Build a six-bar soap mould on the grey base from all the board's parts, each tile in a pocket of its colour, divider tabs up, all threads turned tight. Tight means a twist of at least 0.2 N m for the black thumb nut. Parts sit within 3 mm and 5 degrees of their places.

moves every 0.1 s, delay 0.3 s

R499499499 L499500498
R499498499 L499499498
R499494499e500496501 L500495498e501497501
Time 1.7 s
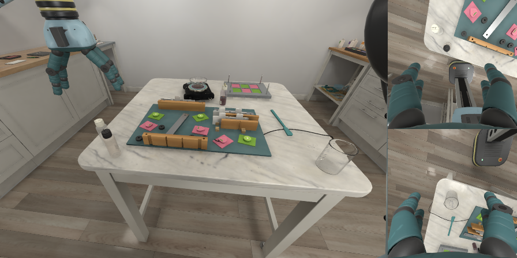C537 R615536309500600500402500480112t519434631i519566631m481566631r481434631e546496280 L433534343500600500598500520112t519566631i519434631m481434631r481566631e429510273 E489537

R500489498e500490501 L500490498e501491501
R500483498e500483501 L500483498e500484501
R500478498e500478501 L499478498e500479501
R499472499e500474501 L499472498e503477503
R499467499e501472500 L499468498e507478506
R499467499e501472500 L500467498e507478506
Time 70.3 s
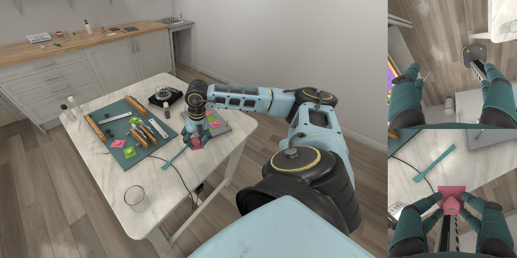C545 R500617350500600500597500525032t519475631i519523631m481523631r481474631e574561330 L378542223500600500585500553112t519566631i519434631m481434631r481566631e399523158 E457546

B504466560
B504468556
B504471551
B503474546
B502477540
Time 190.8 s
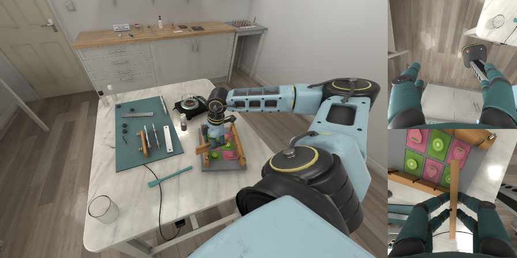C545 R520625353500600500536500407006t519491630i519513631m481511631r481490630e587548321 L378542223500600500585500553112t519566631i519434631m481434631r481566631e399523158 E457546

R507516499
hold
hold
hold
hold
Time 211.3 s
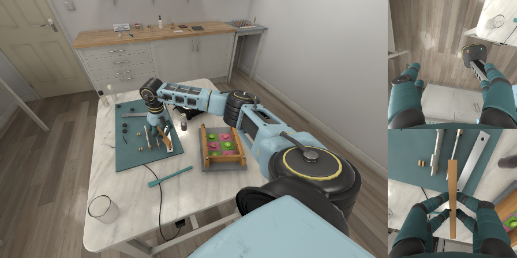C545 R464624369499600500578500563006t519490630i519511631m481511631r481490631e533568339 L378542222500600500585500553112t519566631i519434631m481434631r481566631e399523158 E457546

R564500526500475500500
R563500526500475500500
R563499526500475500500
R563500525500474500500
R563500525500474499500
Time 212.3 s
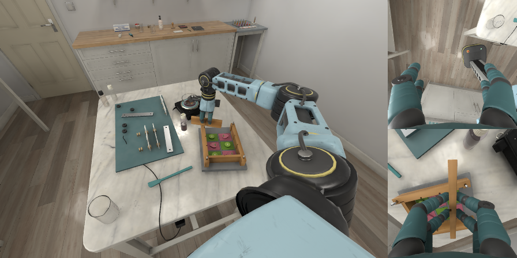C545 R516625391500600499517501599006t519490630i519511631m481511631r481490631e566561335 L378542222500600500585500553112t519566631i519434631m481434631r481566631e399522158 E457546

R516521505t500521489i500466476
R506515501
hold
hold
hold
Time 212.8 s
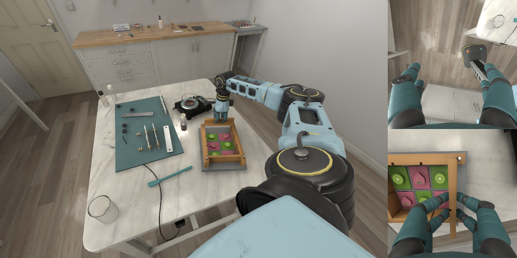C545 R531632397500600499496501600006t519490630i519511631m481511631r481490631e569561333 L378542222500600500585500553112t519566631i519434631m481434631r481566631e399522158 E457546

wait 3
R499499498
hold
R499499498
hold
hold
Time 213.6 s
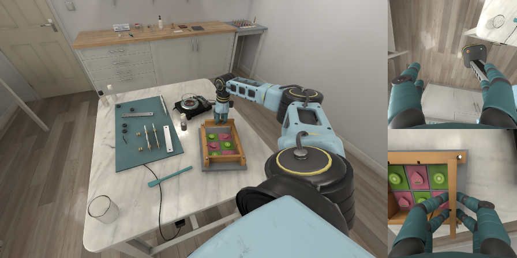C545 R531634398500600500496500600006t519490630i519511631m481511631r481490631e569562333 L378542222500600500585500553112t519566631i519434631m481434631r481566631e399522158 E457546

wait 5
R501500498
hold
R501502498
R501503498
R500505498
R500506499
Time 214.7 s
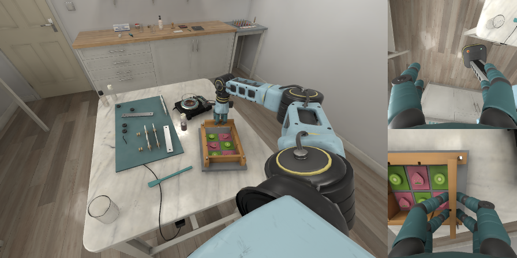C545 R531634397500600500496500600006t519490630i519511631m481511631r481490631e569562333 L378542222500600500585500553112t519566631i519434631m481434631r481566631e399522158 E457546

hold
hold
hold
hold
hold
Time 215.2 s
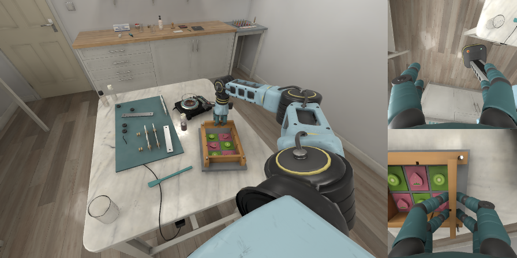C545 R531636397500600500496500600006t519490630i519511631m481511631r481490631e569563333 L378542222500600500585500553112t519566631i519434631m481434631r481566631e399522158 E457546

R501503498
R501508498
R500514499
R500517499
R500518498
R500517498
R500514498
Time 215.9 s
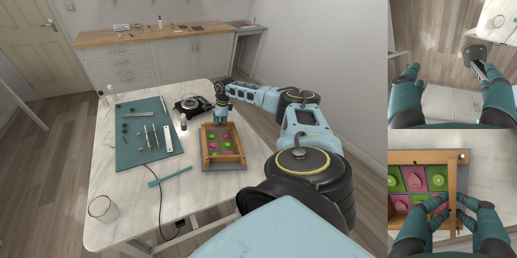C545 R531639397500600500496500600006t519490630i519511631m481511631r481490631e568564333 L378542222500600500585500553112t519566631i519434631m481434631r481566631e399522158 E457546

R501510499
R501506499
hold
hold
hold
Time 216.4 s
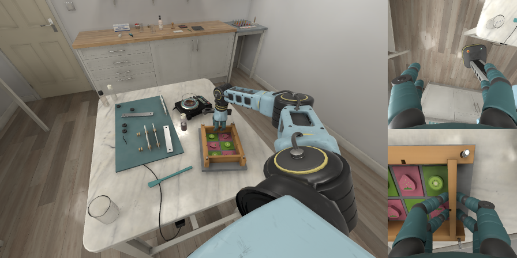C545 R531646397500600500496500600006t519490630i519511631m481511631r481490631e566566333 L378542222500600500585500553112t519566631i519434631m481434631r481566631e399522158 E457546

Rt500516493i500473483m500472483r500527484
Rt500505498i500490496m500490496r500510496
Rt500499500i500501500m500501500r500499500
Rt500497500i500503500m500503500r500497500
Rt500496500i500505500m500505500r500496500
hold
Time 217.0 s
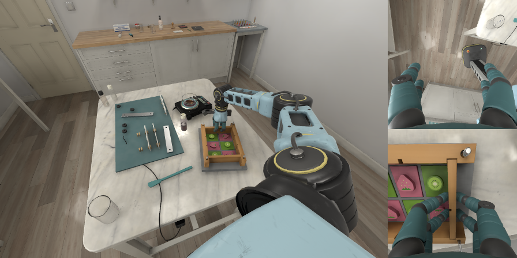C545 R531646397500600500496500600007t519489630i519511631m481511631r481489631e566566334 L378542222500600500585500553112t519566631i519434631m481434631r481566631e399522158 E457546

Rr500496500
Rt500498500m500502500
Ri500501500
Ri500501500
Rt500499500
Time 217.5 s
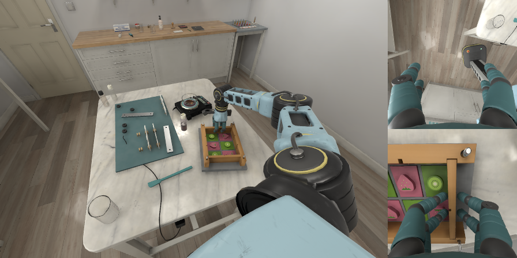C545 R531646397500600500496500600017t519484631i519517631m481517631r481484631e566566334 L378542222500600500585500553112t519566631i519434631m481434631r481566631e399522158 E457546

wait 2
R500488499
R499475498
R496456497
R491444494500500501500
R479441488500499501500
R466446481
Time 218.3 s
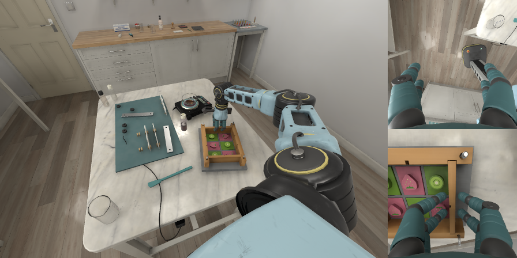C545 R531642397500600500496500600020t519482631i519518631m481518631r481482631e567565333 L378542222500600500585500553112t519566631i519434631m481434631r481566631e399522158 E457546

R453459474499498500500
R444472470499497500500
R438484467
R437492467500497500500
R439496467500497500500
